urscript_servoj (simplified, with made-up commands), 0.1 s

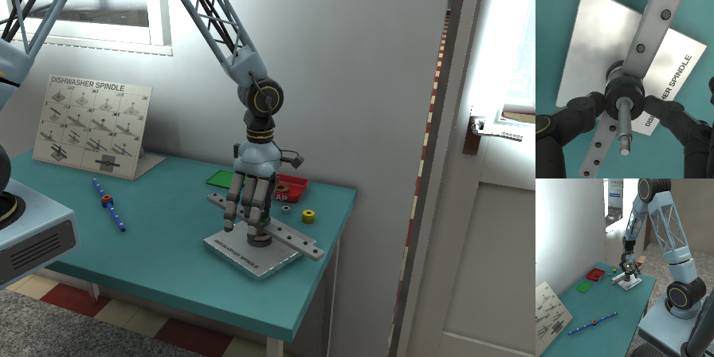R joints 15 31 -12 120 11 30 136, 567 -231 114, 0 0 -100, -99 -17 0, 39, tips 0 -32 175, 30 99 175, 0 30 178, -30 95 176. Torso joints 521. Camera -197 -794 669, 73 52 -45, 58 -81 1
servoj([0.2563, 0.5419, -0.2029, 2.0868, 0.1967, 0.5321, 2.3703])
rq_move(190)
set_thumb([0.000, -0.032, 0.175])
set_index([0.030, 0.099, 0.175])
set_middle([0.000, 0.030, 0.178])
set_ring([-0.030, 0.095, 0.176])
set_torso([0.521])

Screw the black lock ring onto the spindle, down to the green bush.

servoj([0.2603, 0.5413, -0.1982, 2.0864, 0.1911, 0.5323, 2.3560])
rq_move(191)
set_thumb([0.000, -0.033, 0.175])
